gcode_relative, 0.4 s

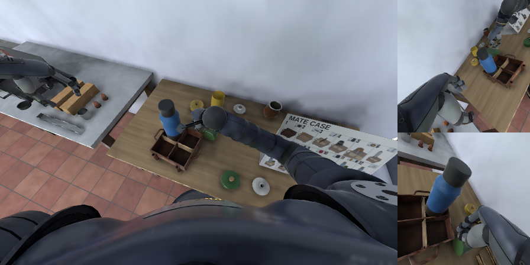R 440 -28 191, 0 1 -100, 96 27 0, 0, tips 15 39 124, 24 51 126, 6 51 126, -10 40 66, -21 39 60. L 455 389 400, 0 -1 -100, -64 77 -1, 56, tips 15 -11 125, 24 -82 125, 6 -82 125, -10 -40 66, -21 -40 59. Base. Head -5 60. Camera 117 -6 704, 50 -4 -87, -9 -100 0

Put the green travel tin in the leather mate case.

T1 G91 G1 X29.8 Y-29.4 Z-14.4 A5.7 B3.5 C9.6 S52.6
T1 M100 (thumb) 0.1 -31.3 0.1
T1 M100 (index) -0.4 27.1 0.3
T1 M100 (middle) 0.0 29.8 0.0
T2 G91 G1 X0.0 Y0.0 Z0.0 A0.0 B0.0 C0.0 S56.2
